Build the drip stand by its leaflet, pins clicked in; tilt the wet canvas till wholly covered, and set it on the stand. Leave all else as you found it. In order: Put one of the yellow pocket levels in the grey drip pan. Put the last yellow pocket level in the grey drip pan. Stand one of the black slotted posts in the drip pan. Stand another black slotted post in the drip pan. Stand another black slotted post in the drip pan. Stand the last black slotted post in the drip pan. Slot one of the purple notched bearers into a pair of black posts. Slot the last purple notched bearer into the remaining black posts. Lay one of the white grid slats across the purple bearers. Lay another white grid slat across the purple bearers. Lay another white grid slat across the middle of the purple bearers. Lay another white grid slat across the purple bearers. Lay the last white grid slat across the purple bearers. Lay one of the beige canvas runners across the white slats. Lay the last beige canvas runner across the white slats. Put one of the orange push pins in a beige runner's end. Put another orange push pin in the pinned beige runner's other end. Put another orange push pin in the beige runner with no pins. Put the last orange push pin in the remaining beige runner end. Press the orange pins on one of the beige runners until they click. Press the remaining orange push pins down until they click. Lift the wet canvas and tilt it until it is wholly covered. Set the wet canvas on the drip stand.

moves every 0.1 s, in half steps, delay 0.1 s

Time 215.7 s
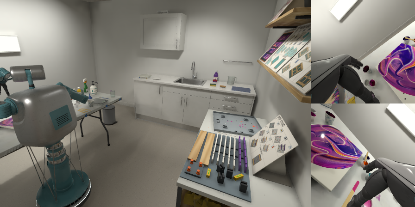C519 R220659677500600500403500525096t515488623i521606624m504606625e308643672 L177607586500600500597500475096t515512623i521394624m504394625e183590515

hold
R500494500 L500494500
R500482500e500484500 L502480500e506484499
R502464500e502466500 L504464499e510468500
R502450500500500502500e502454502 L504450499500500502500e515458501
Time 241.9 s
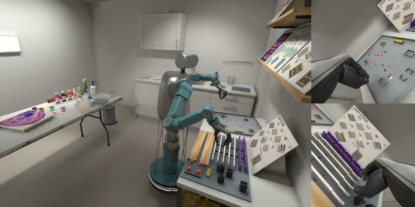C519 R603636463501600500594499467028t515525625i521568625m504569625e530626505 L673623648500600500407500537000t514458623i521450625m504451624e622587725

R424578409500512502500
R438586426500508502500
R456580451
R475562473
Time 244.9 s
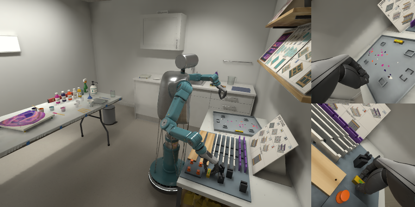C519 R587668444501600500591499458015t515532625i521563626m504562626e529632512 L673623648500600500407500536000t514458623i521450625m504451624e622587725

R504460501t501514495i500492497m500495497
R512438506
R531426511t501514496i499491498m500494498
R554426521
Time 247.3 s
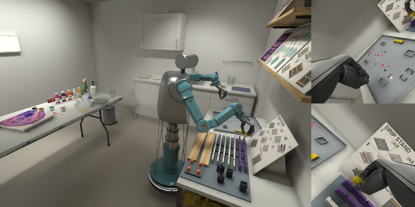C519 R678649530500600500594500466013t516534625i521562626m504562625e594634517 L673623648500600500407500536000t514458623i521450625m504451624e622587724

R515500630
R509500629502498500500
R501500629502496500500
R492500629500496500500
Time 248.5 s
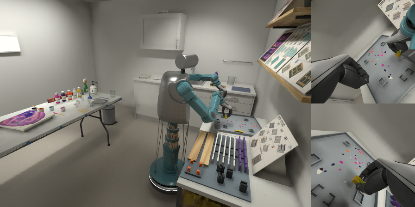C519 R668653609500600500596500471013t515533624i521561625m504561625e612632556 L672623648500600500407500536000t514458623i521450625m504451624e622587724

R467560581500498500500e506492536
R476556555e510488516
R486542530e508492506
R495522513e506494499
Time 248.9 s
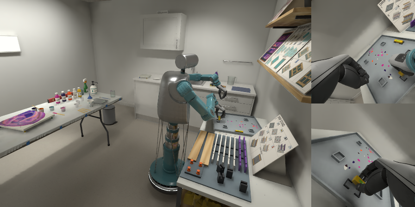C519 R663665622501600500596499471013t515533624i521561625m504561625e613630562 L672623648500600500407500537000t514458623i521450625m504451624e622587724

R498508502
R500502500
hold
R500500500
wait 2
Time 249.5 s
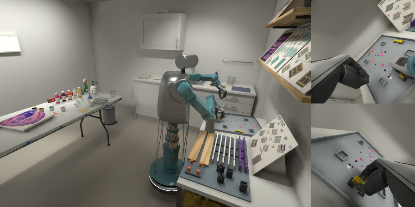C519 R663665622500600500596500471013t515533624i521561625m504561625e614630561 L673623648500600500407500537000t514458623i521450625m504451624e622587725

R500502500500498500500
R498504500e508492492
R498506500500496502500e512488489
R500504500e510490490
R498506498
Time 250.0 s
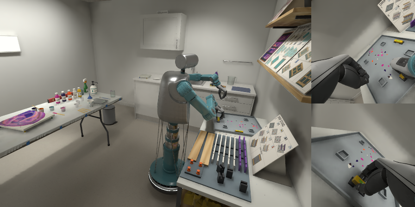C519 R663666623500600500596500474013t515533624i521561625m504561625e616628560 L673623648500600500407500536000t514458623i521450625m504451624e622587725

R500508498
R500510500
R500512500
R500512500
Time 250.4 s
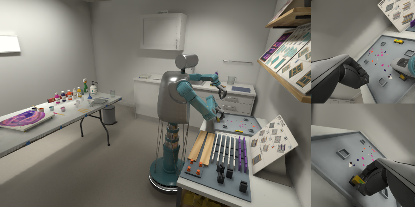C519 R663668622500600500596500474013t515533624i521561625m504561625e615629560 L673623648500600500407500536000t514458623i521450625m504451624e622587725

R500512500
R500508500t502514496i500492498
hold
hold
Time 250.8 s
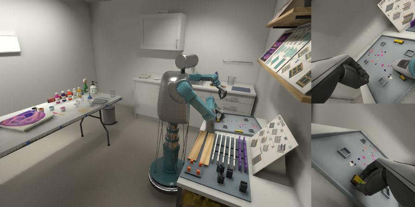C519 R663670622500600500596500473013t515533624i522561625m504561625e615629560 L672623648500600500407500537000t514458623i521450625m504451624e622587725

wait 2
Re493508504
Re474524512
Re460536521
Re453538527
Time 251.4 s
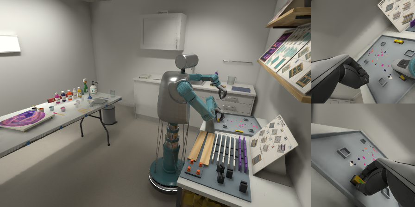C519 R663670622500600500596500473013t516533624i522561625m504561625e610633562 L673623648500600500407500537000t514458623i521450625m504451624e622587725

Re450536532
Re461524525
hold
hold
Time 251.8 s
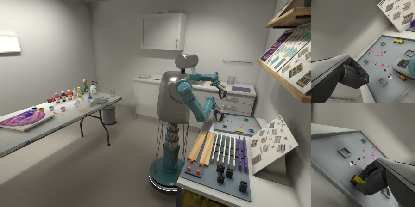C519 R663670622499600500596501473013t516533624i522561625m504561625e603638567 L672623648500600500407500537000t514458623i521450625m504451624e622587725

hold
Rt501508498i499495499m500497499
Rt500501500i500499500m500499500
Rt500499500i500501500m500501500e507496494
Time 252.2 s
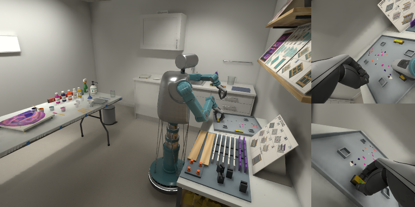C519 R663670622500600500596500474014t515532625i521561625m504562626e603638567 L672623648500600500407500536000t514458623i521450625m504451624e622587725

Rt500499500i500502500m500502500
Rt500498500i500502500m500502500
Rt500498500i500503500m500503500
Rt500493500i500508500m500507500
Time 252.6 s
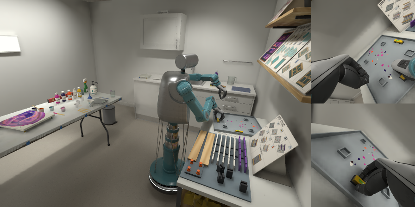C519 R663670622500600500596500473019t515530625i522564625m504564626e604638566 L672623648500600500407500536000t514458623i521450625m504451624e622587725

Rt500488500i500514500m500511500
Ri500510500
Ri500505500
hold
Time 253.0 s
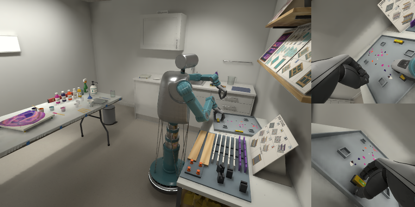C519 R663670622500600500596500473041t515519625i522576625m504575626e604638566 L673623648500600500407500537000t514458623i521450625m504451624e622587725

hold
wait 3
Re507496494
hold
Re512492491
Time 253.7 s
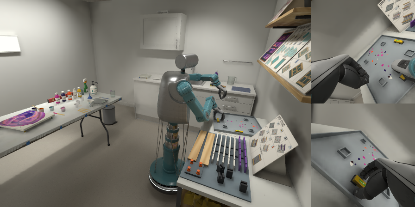C519 R663670622500600500596500474042t515518625i522576625m504575626e605637565 L673623648500600500407500536000t514458623i521450625m504451624e622587725

R500496500
R500490500e514490491
R501478496e522484487
R503452487e538472477
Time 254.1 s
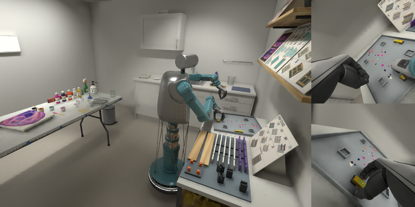C519 R663668622500600500596500473042t515518625i522576625m504575626e608635563 L672623648500600500407500536000t514458623i521450625m504451624e622587725

R508430472e549460462
R514420445e545460447
R520424416500502500500e530470434
R522444388500506500500e511482415
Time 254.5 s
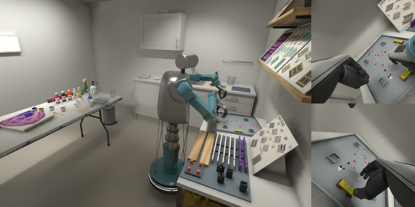C519 R665653612500600500596500473042t515518625i522576625m504575626e616628553 L673623648500600500407500537000t514458623i521450625m504451624e622587725

R524466371498510500500e505476396
R522486364498512502500e493476387
R520496362500514502500e477484392
R516500361500516500500e463490400
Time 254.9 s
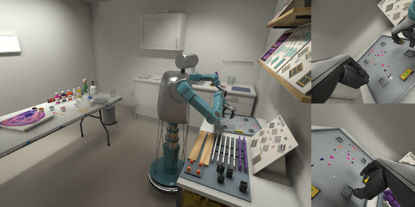C519 R670648584500600500594500465042t515518625i522576625m504575626e615624531 L673623648500600500407500537000t514458623i521450625m504451624e622587725

R511500360500518500500e456488405
R507500359498520500500e453484410
R501502360498522500500e450482417
R499500359500526500500
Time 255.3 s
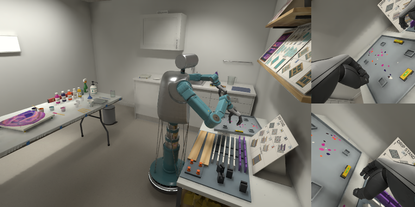C519 R671648551500600500587500451042t515518625i522576625m504575626e605621512 L673623648500600500407500537000t514458623i521450625m504451624e622587725

R493500360500528500500
R489500361500528500500
R484500360498530500500
R480500359498532500500e444464443
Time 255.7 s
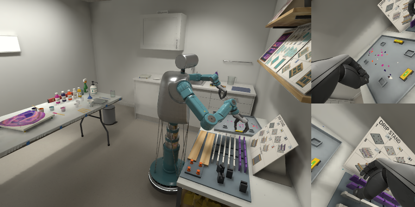C519 R669648526500600500577500436042t515518625i522576625m504575626e593616498 L672623648500600500407500537000t514458623i521450625m504451624e622587725

R475500362500534500500e445460449
R471500363500536500500e447460455
R467500364500538500500e448460463
R463500365498540500500
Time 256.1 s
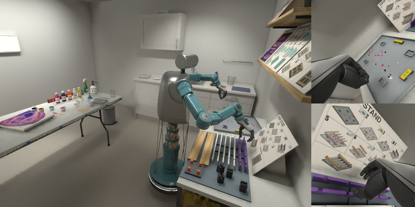C519 R663648493500600501555501416042t515518625i522576625m504575626e582608488 L673623648500600500407500537000t514458623i521450625m504451624e622587725

R457500366498540500500
R454500369498542500500
R450500370498542500500
R446500371500544500500
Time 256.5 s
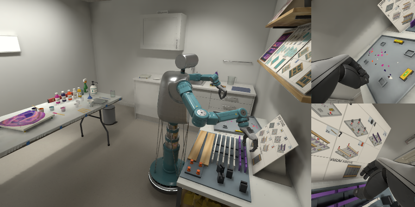C519 R654648469500600500531500405042t515518625i522576625m504575626e573600483 L673623648500600500407500537000t514458623i521450625m504451624e622587725

R440500372500546500500
R437498375498546500500
R435498377498546500500
R431500378498548500500
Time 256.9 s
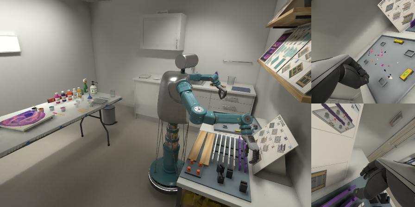C519 R642648443500600501499501400042t515518625i522576625m504575626e569595481 L672623648500600500407500537000t514458623i521450625m504451624e622587725

R430502383498548500500
R432500392498544500500
R441502411498538500500
R454508433498530500500
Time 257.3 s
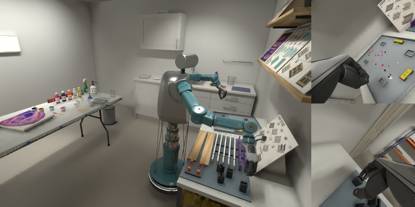C519 R628648421500600501467501405042t515518625i522576625m504575626e572596482 L672623648500600500407500537000t514458623i521450625m504451624e622587725

R470518458498520500500
R485520479
R496516493498502500500
R500508500
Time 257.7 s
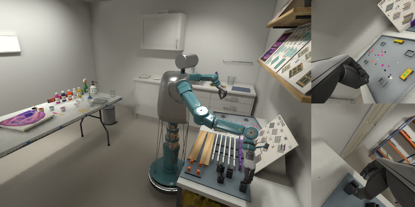C519 R623652415500600500459500409042t515518625i522576625m504575626e576598483 L673623648500600500407500536000t514458623i521450625m504451624e622587725

hold
hold
R500500500
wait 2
R500514500500502502500
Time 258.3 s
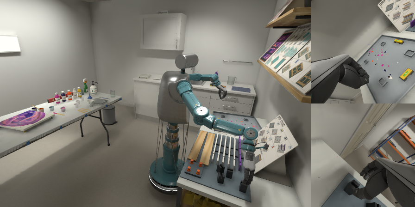C519 R623652415500600500459500409042t515518625i522576625m504575626e576598483 L673623648500600500407500537000t514458623i521450625m504451624e622587725

R502528500500504502500
R502538500
R502540500500502500500
R500538500500502500500
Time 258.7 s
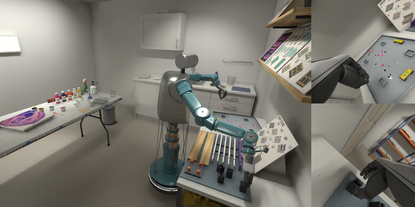C519 R624659415499600500457500410042t515518625i522576625m504575626e579601485 L673623648500600500407500537000t514458623i521450625m504451624e622587725

R500532500
R500518500
hold
hold
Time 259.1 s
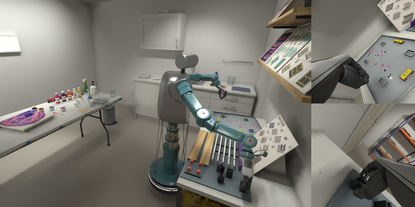C519 R624663415499600500456500410042t515518625i522576625m504575626e581603486 L672623648500600500407500537000t514458623i521450625m504451624e622587725

hold
Rt500508500i500495500m500494500
hold
Rt500507500i500495500m500494500
Rt500506500i500495500m500494500
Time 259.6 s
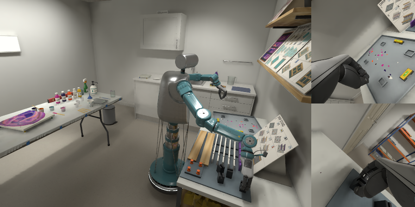C519 R624663415499600500456500410029t515525625i522570625m504569626e581603486 L673623648500600500407500536000t514458623i521450625m504451624e622587725

Rt500506500i500495500m500494500
Rt500500499i500495500m500499499
R500496500t500504499i499498500m500497499
R502490500t500510497i499496498m500496498
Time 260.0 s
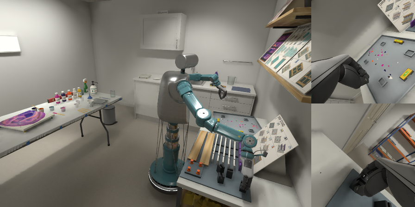C519 R624663415499600500456500410027t515525625i521567626m504567626e581603486 L673623648500600500407500536000t514458623i521450625m504451624e622587725

R507472505500498500500t501516496i499494498m500495498
R519448512500494500500t501516496i500492498m501494498
R538428524500488500500
R564414539500482500500
